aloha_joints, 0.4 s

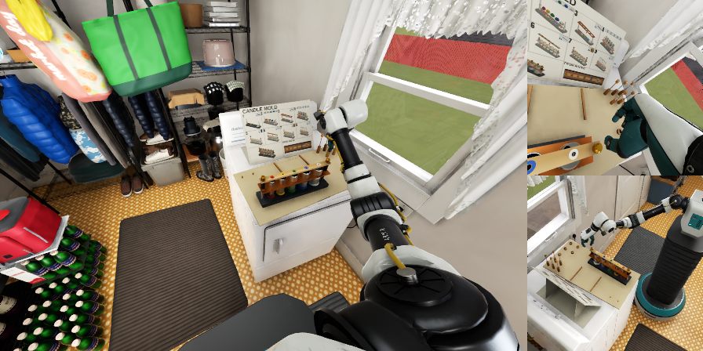R joints 38 44 80 22 -87 27, 538 -561 1126, 0 -1 -100, 77 -64 0, 17, tips 15 25 124, 15 69 125, 6 44 74, -10 40 66, -22 39 60. Torso joints 443. Base. Head -26 43. Camera 87 -11 1555, 65 -33 -69, -44 -90 2
[0.660, 0.769, 1.395, 0.379, -1.521, 0.476, 0.17, 0.015, 0.025, 0.124, 0.015, 0.069, 0.125, 0.006, 0.044, 0.074, -0.010, 0.040, 0.066, -0.022, 0.039, 0.060, 0.443, 0.000, 0.000, 0.000, -0.451, 0.752]

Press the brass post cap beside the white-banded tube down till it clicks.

[0.633, 0.781, 1.416, 0.391, -1.515, 0.491, 0.18, 0.015, 0.025, 0.124, 0.015, 0.069, 0.125, 0.006, 0.044, 0.074, -0.010, 0.041, 0.066, -0.021, 0.039, 0.060, 0.443, 0.000, 0.000, 0.000, -0.451, 0.752]
